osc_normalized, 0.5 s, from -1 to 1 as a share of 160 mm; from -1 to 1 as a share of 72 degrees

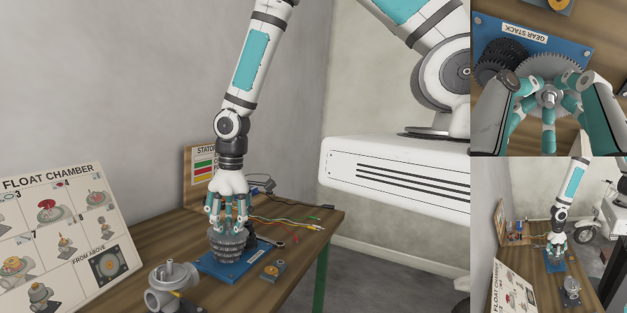R 423 190 102, 0 0 -100, 32 95 0, 31, tips 0 -23 147, 23 -7 147, 14 19 147, -14 19 147, -22 -7 147. Base. Camera -99 594 400, 77 -61 -18, -62 -79 4

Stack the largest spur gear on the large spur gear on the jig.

[0.000, 0.000, 0.000, 0.000, 0.000, 0.000, 0.40, 0.000, -0.087, 0.008, 0.087, -0.029, 0.009, 0.056, 0.077, 0.009, -0.051, 0.069, 0.013, -0.085, -0.022, 0.012, 0.000, 0.000, 0.000]
